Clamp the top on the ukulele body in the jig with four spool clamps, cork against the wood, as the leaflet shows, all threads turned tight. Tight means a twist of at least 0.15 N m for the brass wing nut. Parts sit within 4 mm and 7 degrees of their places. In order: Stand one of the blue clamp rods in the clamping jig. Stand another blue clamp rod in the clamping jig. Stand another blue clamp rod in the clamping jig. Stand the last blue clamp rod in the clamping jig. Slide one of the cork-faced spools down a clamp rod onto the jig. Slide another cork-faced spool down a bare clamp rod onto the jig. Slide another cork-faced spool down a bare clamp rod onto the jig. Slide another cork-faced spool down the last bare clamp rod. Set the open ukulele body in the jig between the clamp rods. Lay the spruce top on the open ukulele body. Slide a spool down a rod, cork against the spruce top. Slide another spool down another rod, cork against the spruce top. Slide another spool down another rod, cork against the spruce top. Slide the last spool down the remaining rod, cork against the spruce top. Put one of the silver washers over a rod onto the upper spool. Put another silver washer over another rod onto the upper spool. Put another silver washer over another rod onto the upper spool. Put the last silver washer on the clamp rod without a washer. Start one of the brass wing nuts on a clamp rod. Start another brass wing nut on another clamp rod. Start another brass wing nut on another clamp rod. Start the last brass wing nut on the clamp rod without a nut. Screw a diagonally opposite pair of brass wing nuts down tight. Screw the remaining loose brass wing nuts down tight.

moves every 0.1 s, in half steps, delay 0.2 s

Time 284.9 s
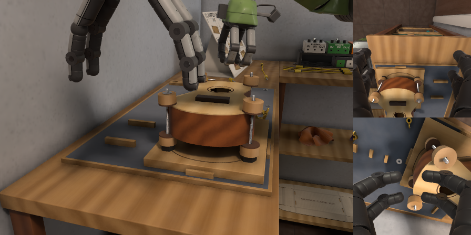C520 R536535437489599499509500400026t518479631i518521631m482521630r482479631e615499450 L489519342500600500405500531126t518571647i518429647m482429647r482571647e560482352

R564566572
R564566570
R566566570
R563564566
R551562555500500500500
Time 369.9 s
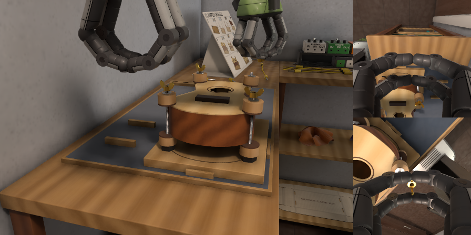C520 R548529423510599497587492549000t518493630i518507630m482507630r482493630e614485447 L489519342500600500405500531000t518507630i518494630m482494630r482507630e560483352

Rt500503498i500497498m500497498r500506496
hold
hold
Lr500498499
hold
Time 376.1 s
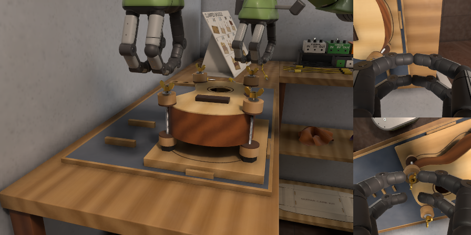C520 R544532423498600500450499414015t518484630i518515630m482516630r482484630e613499446 L493525368500600499468499405000t518508631i518495630m482494630r482507630e568479361

R504500499500392500500e500492500 L511512551502414501500e504504514
R504498501500392500500e502502499 L513512548501414502500e504504514
R504500501500400500500 L513510548500416500500e502502514
R501516502500436500500 L510514547500426500500e499504513
R501532502e502510499 L507518542502442501500e501508512
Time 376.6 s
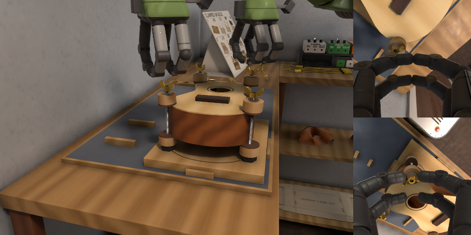C520 R544532423500600500551500414015t518484630i518515630m482516630r482484630e612496446 L496529382500600499551499414000t518508631i518495630m482494630r482507630e570480365

R502526499501496502500 L507522525502466501500
L503520510
L504522501500498500500
L502516499
L502510499
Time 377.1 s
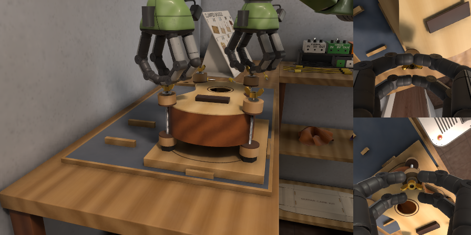C520 R544536423500600500560500420015t518484630i518515630m482516630r482484630e613498446 L497535388500600500573500431000t518508631i518495630m482494630r482507630e570482367

hold
L502500499
R502500501
hold
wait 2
L504498499
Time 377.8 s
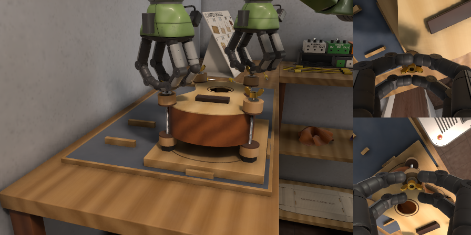C520 R544536423500600500560500420015t518484630i518515630m482516630r482484630e613498446 L497537388500600500572500431000t518508631i518495630m482494630r482507630e570483367

hold
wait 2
Rt500506500i500496500m500496500r500505500
Li500502499
Ri500496500m500496500r500505500 Lr500499499
Rt500503500i500496500m500496500r500505500
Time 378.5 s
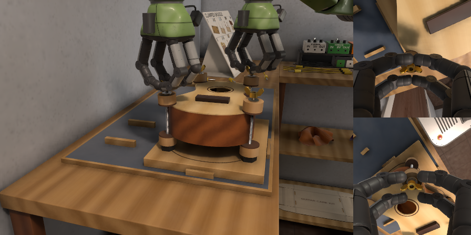C520 R544536423500600500560500420011t518487630i518514630m482514630r482486631e613498446 L497537388500600500572500431000t518508631i518495630m482494630r482507630e571483366

Rt500503500i500496500m500496500r500505500
Ri500496500m500496500r500505500 Lr500498499
Rt500503500i500496500m500496500r500505500
Rt500504500i500496500m500496500
R500498500500514500500t501500500i500499500m500499500r500501499 L502498501500522500500
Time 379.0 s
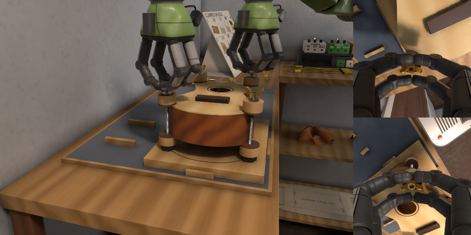C520 R544536423500600500560500420000t518493630i518508630m482508630r482494631e613498446 L497537388500600500572500431000t518508631i518495630m482494630r482507630e571483366

R498498501500542500500t500502498i500495497m500495497r500505496e494492500 L501498502500562500500
R498498501500562500500i500496498m500496498r500505498e496486501 L498498501500592500500
R500498500500568500500t500503498i500495497m500495497r500506497e501486502 L500498500500604500500
R502500501500566500500t500502500i500497499m500497499r500504499e502492501 L502498499500604500500
R502498501498568501500t500502499e502492501 L502498499500604500500t500498499i500504498m500504498r500495498
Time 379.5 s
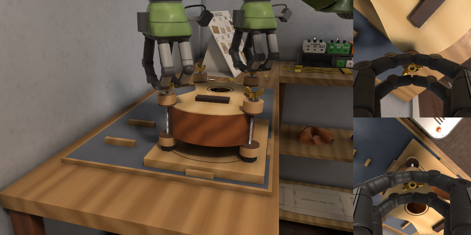C520 R543536423500600500532500405000t518494630i518506630m482507630r482495630e613497446 L497536388500600500533500405000t518508631i518495630m482494630r482507630e570484367

R502498499498568501500 L502498501500604500500t500495496i500507495m500508495r500491495
R502498499500568500500t500501499r500503498 L502498501500604500500t500494496i500509494m500511494r500489494
R502498499500568500500e498500499 L502498499500604500500t500494496i500509494
R502500501500568500500m500497498 L502500499500604500500
R502500501500568500500e500496500 L502500501500604500500m500511494r500490495
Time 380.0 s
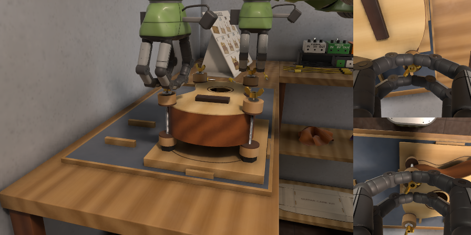C520 R543536423500600500471500404000t518494630i518506630m482507631r482495631e613496446 L497536388500600500442500418000t518507630i518495629m482494630r482505629e569489367

R502500499500568500500 L502498501500604500500r500489495
R502496499500526500500i500498498 L502494499500556500500
R502488499500454500500r500502498 L502488499500470500500m500512494
R502482501500402500500 L502482499500406500500r500489494
R502480501500384500500i500498499m500498498 L504482501500384500500m500512493
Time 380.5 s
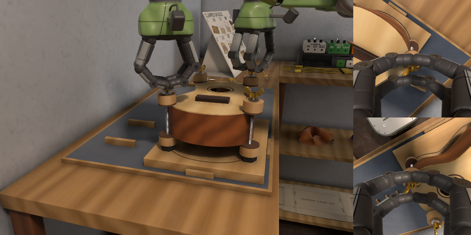C520 R543536423500600500436500423000t518493630i518506630m482507630r482495631e613496446 L496536388500600500403500474000t518507630i518496629m482494631r482505630e568492367

R502486501500382500500e500484500 L504484501498382501500e500478500
R504492499500382500500m500498499 L502492501498382501500
R502498499500382500500 L500496500500382500500
R500500500500382500500 L502500499501382502500
R502500499499382502500 L502500499501382502500
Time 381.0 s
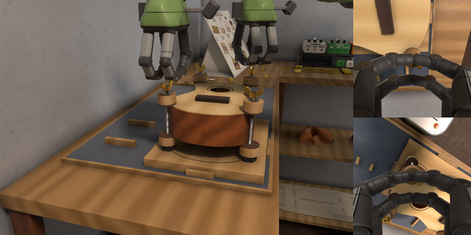C520 R544532423500600500534500406000t518493630i518506630m482508630r482495630e614491447 L497533388500600499473500404000t518507630i518496629m482495631r482505631e569486367

R504498501499382502500 L502498499500382500500t500498499i500503498m500506496r500495497
R504498501500382500500e502492501 L502498499500382500500t500499500i500501500m500504498r500497498
R500498500500382500500e498500499 L502498499500382500500t500500499m500503498e500494500
R500500500501382502500e498506499 L502498501500382500500t500500499i500501499r500497498
R501500502501382502500e500504500 L502498499500382500500e500504500
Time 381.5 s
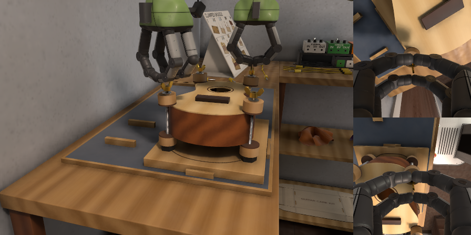C520 R544532423501600500599499485000t518493630i518506630m482508630r482495630e615486447 L497533388500600500572500431000t518507630i518495630m482494631r482506631e570480367

R502498499500382500500 L502498499501380502500
R504498499500382500500e500498500 L502500499501382502500r500497498
R504504499500406500500 L502504501500406500500t500499500m500503498
R502522501500452500500 L504520501500454500500
R502524501500512500500 L502524499500512500500r500497498
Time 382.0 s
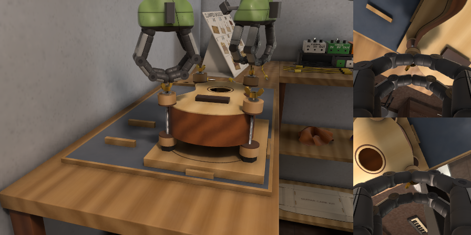C520 R543533423500600500562500579000t518493630i518506630m482508630r482495630e615486447 L496533388500600500596500529000t518508630i518494630m482494631r482506631e570479366

R502512501499570502500 L502514499500570500500
R500502500501606502500 L502502501500606500500i500502499m500502498r500498498
R502500499500618500500m500498499 L502498501500618500500t500497499i500504498m500504497r500495497
R502500499499620498500 L502498499500618500500t500495497i500507496m500509494r500491495
R502500501500618500500 L502498499500618500500t500494497i500509495m500511494r500489494
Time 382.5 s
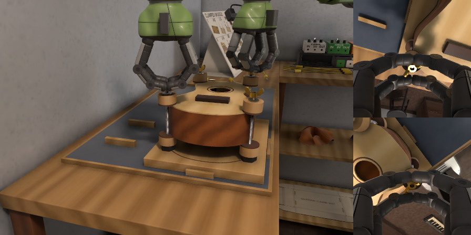C520 R543536423500600500589500547000t518493630i518506630m482508630r482495630e615490447 L497536388500600500599500487000t518508630i518494630m482494631r482506630e570481367

R502500499500618500500e496514499 L502500499500618500500m500511494e498508501
R502500499500618500500 L502500499500618500500t500494497
R502500499499618498500 L502498499500618500500m500511494r500489494
R502500501500618500500r500502499e496506499 L502498501500620500500
R502500501500618500500 L502500501500618500500
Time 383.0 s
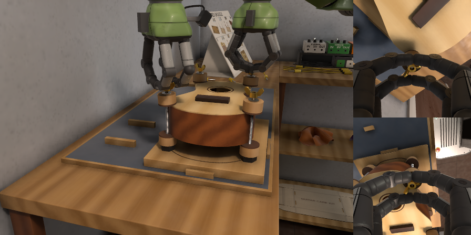C520 R543536423500600500576500435000t518493630i518506630m482508630r482495630e613496447 L497536388500600500525500403000t518506630i518495629m482494630r482505630e570485367

R502500499500618500500e500498500 L502500501500618500500i500509495m500512493
R502498499500618500500e498494501 L502500499500618500500r500489494
R502500501499618498500 L502500499500618500500
R502500501499618498500e498502501 L502498499500618500500
R500498500500618500500 L502498501500618500500
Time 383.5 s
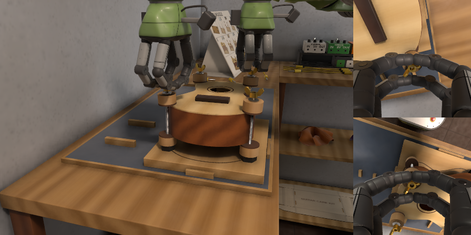C520 R544536423500600500491500400000t518493630i518506630m482508630r482495630e613496447 L497537388500600500435500424000t518506630i518495629m482494630r482505630e569489367

R502500499500592500500e502496499 L502500501500592500500
R502500499500548500500 L502500499500548500500
Lt500495497i500507496m500511494r500490495
Lt500497499i500504498m500508497r500493497
hold
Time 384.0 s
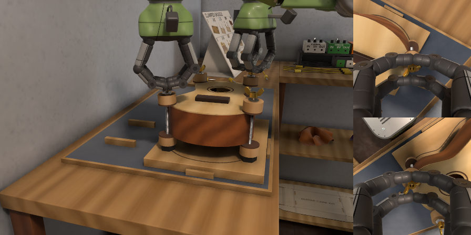C520 R543536423500600500425500433000t518493630i518506630m482508630r482495630e613496446 L496537388500600500401500489000t518506630i518495629m482494630r482505630e568493367

R502496501500474500500 L502496501498474501500t500497498i500505497m500508496e497512503
R502488501501430502500 L502490501498428501500r500492496
R502482499501396502500 L502482499500394500500t500496497i500506496m500509494r500491495
R502480499501384502500 L504480499501382502500i500507496m500510494r500490494
R504484499500382500500 L504484499501382502500t500495497i500508495m500511493r500489494
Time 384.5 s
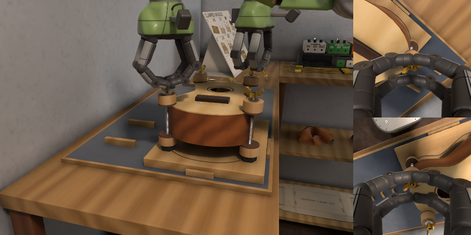C520 R543535423500600500451500413000t518493630i518506630m482508630r482495630e614495447 L496535388500600500410500457000t518507630i518495630m482494631r482505631e568494367

R502492501500380500500e504470501 L502492501500382500500t500494497i500509495m500512493r500489493e500482500
R502498501500382500500 L501496502500382500500t500494496m500512492r500488493
R500500500500382500500 L501498502500382500500
R502500499500382500500e500500500 L502502499500382500500t500496497i500507496m500510494r500491494
R502498499501382502500 L502498499501382502500t500500499i500501499m500504497r500497498
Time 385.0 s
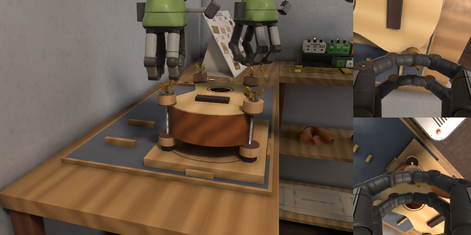C520 R544533423500600500553500415000t518493630i518506630m482508630r482495630e615487447 L497533388500600499495499400000t518506630i518495630m482494631r482505631e569487367

R502498499501382502500e500504500 L504498499501382502500
R502498499501382502500 L504496499501382502500t500500499m500503497r500497498
R502500501500382500500e498502501 L502498499500382500500i500501499e500484500
R502498501500382500500e496504499 L501500502500382500500r500497498e498494501
R502498501500382500500 L500500500500382500500
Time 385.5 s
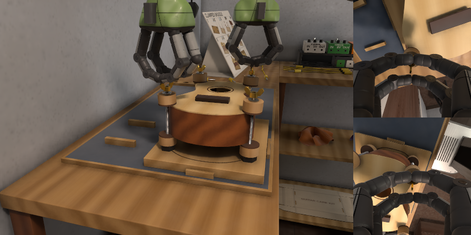C520 R543533423500600500599500517000t518493630i518506630m482508630r482495630e615486447 L497533388500600500590500457000t518508630i518495629m482494631r482506631e570481367

R500498500501382502500 L502498499501382502500m500503498
R502508499500406500500 L504506499501406502500r500498498
R504520499500452500500 L504520501500454500500
R502522501500512500500 L502522501500512500500
R502514501500570500500 L502512501500570500500
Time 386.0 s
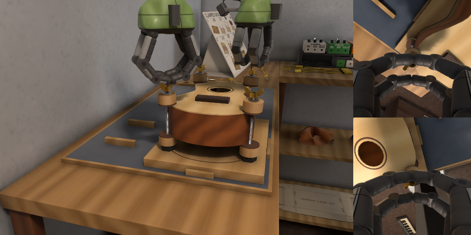C520 R543534423500600500553500585000t518493630i518506630m482508630r482495630e615485447 L497534388500600500592500538000t518508630i518494629m482494631r482506630e571478367

R500504500501606502500 L500502500500606500500
R502500499500618500500 L502498499500618500500t500498500i500502500
R502498499500618500500 L502498499500618500500t500496498i500506497m500506496r500494496
R502498501500618500500 L502500499500618500500t500494497i500509495m500511494r500490494
R502500501500618500500e496510499 L502498501500618500500t500494496r500489494e494524502
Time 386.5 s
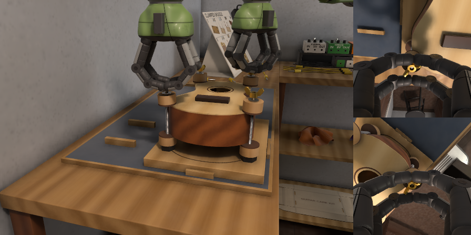C520 R543536423500600500597500526000t518493630i518506630m482508630r482495630e615490447 L497537388500600500594500466000t518507630i518494630m482494630r482506630e570482367

R502500499500620500500 L502498501500618500500i500509495
R502500499500618500500 L502500499500618500500m500511494
R502498499500618500500 L502498499499618498500t500494497
R502500501500618500500 L502498499499618498500r500489494
R502500501500618500500e498508499 L502500501500618500500e496506501
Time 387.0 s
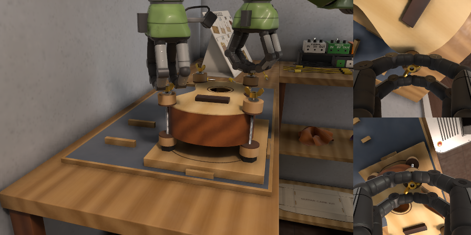C520 R543536423500600500569500428000t518493630i518506630m482508630r482495630e614494447 L497537388500600500515500401000t518507629i518496629m482495630r482505630e570487367

R502500499498618501500e498498501 L502500501500618500500m500512494r500488494
R502500499498618501500m500499499 L502500501500620500500
R502500501500618500500e498502499 L502498499500618500500
R502498501499618498500 L502498499500618500500m500512493
R502496499m500498499e500486500 L502496499500566500500e494520502
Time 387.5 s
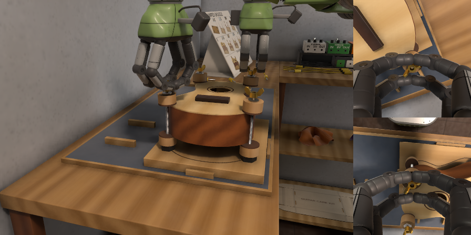C520 R543536423499600500469500405000t518493630i518506630m482508630r482495630e613497447 L497537388500600500420500440000t518507630i518496629m482495631r482505630e569491367

R502488499500476500500 L502490499500476500500
R502482499501408502500 L502482501500408500500
R502482501501384502500 L504480501498384501500
R502484501500382500500 L504484501499382502500
R502492499500380500500 L502492499501382502500
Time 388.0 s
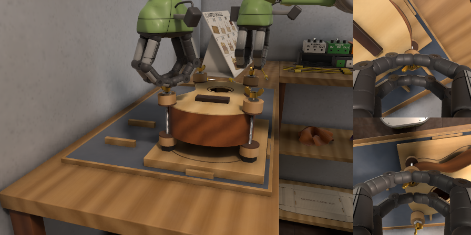C520 R543534423500600500470500405000t518493630i518506630m482508630r482495630e614493447 L496534388500600500421500439000t518507630i518496629m482495631r482505630e568492367

R502498499500382500500 L502498499500382500500e498486501
R502500499500382500500e504486501 L500498500500382500500e496498501
R502498501500382500500 L501498502501380502500
R502500501501382502500e500500500 L502500501501380502500t500498499i500503498m500506497r500494497
R502498499501382502500 L504498499500382500500t500500499i500501499m500504497r500497498
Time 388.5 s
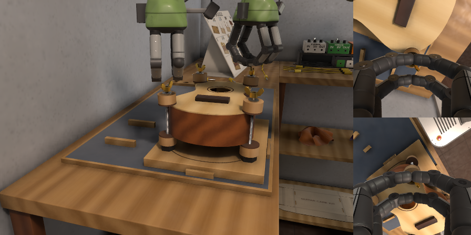C520 R543533423500600500570500429000t518493630i518506630m482508630r482495630e615487447 L497533388500600499516499401000t518507630i518496629m482495631r482505630e569487367

R504498499500380500500e498508501 L504498499500382500500
R502498499500382500500 L502498499501382502500t500500499i500501499m500503497r500497498
R500500500500382500500e500504500 L502498501501382502500
R501498502501382502500m500497499e500502500 L502498499500384500500m500503498r500497498e502488499
R502500501500382500500 L502498499500384500500
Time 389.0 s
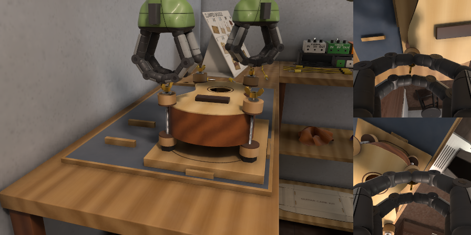C520 R543533423500600500596500528000t518493630i518506630m482508630r482495630e615487447 L497533388500600499595500468000t518508630i518495630m482494631r482506631e570482367

R502506501500408500500 L502506499501406502500
R504520499500452500500 L502520501501452502500
R504524499500512500500 L502524501500514500500t500498499m500503498e502498499
R502512499498570501500 L502512501500570500500i500502499r500498498
R501502502498606501500m500498499 L502502499500606500500
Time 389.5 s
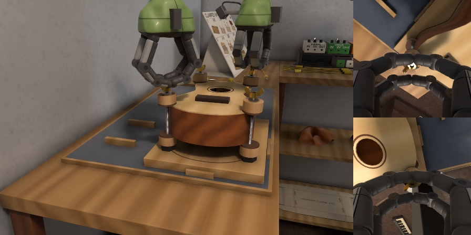C520 R544536423500600500553500585000t518493630i518506630m482508630r482495630e615486447 L497536388500600500592500539000t518508630i518495630m482494631r482506630e570479367

R502500501500618500500 L502500499500618500500t500496498i500505497m500507496r500494496
R502500499500620500500 L502498499500618500500t500494497i500509495m500511494r500489494
R502500499500618500500 L502498499500618500500t500494497m500511494
R502500499500618500500 L502500499500618500500i500509495
R502500499500618500500 L502500499500618500500m500511494
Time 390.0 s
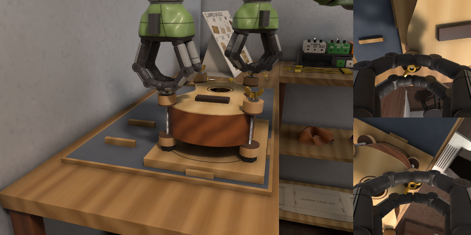C520 R543536423500600499600500505000t518493630i518506630m482508630r482495630e615492447 L497537388500600500585500447000t518507629i518495629m482494630r482506629e570482367

R502500499499618498500e496510499 L502500501499618498500r500489494e494524502
R502500501499618498500 L502500501499618498500t500494497
R502500501499620498500 L502498501500620500500m500512494r500488494
R502498499500618500500e498504499 L502498499500620500500
R502498499500618500500e500492500 L502500499500618500500
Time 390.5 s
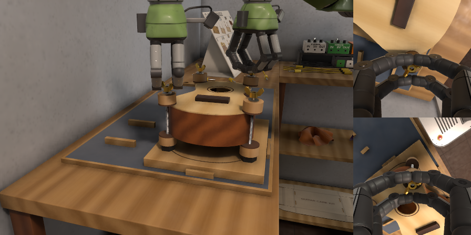C520 R543537423500600500552500414000t518493630i518506630m482508630r482495630e614496447 L497537388500600500494500400000t518507630i518495629m482495630r482505630e570487367

R502500499500618500500 L502500499500618500500m500512493
R502500499500618500500e498500501 L502500499500618500500
R502500499500618500500 L502500501500618500500
R502500501500592500500e500500500 L502500501500592500500
R502498501498548501500 L502500499498546501500
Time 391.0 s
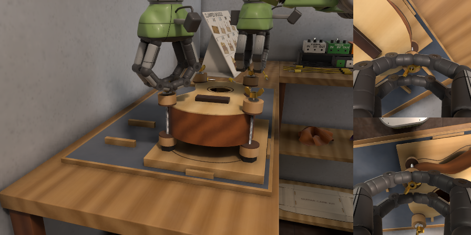C520 R543536423500600500450500414000t518493630i518506630m482508630r482495630e613497446 L497537388500600500409500459000t518506630i518495629m482495631r482505630e569492367

L502498499
R502500499 L502498501500502500500
hold
hold
L502500499t500496498i500506497m500509495r500492496
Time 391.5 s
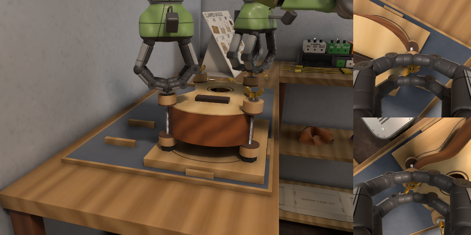C520 R543537423500600499425499434000t518493630i518506630m482508630r482495630e613497447 L497537388500600500401500489000t518506630i518495629m482495631r482505630e568493367

R502498501500492500500 L502498499500490500500t500498499i500503499m500506497r500494497
R502492501502452499500 L502492499500452500500
R502486499502408499500 L502486499500408500500i500504498m500507496
R502480499500386500500 L502480499501386502500t500497498i500505497r500493496
R502482499500382500500e500484500 L504482499501382502500t500496498i500506497m500509495r500492496e502478499
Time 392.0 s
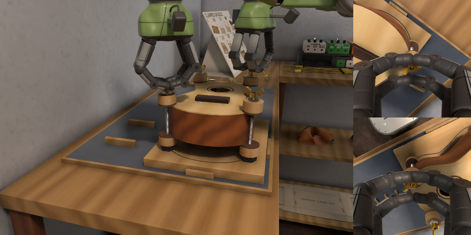C520 R543536423500600500442500418000t518493630i518506630m482508630r482495630e613496447 L496536388500600500406500466000t518507630i518495630m482494631r482505631e568492367

R502488499500382500500e498498499 L504488501500382500500t500496497i500507496m500510494r500491495e500480500
R502496499500382500500 L502496501500382500500t500495497i500508495m500511493r500490494
R501498502500382500500 L500498500500382500500i500509495m500512493r500489494
R502500501500382500500 L502498499500382500500t500494496i500509494m500512492r500488493
R502498501500382500500 L502498499500382500500t500496497i500507496m500510494r500491495
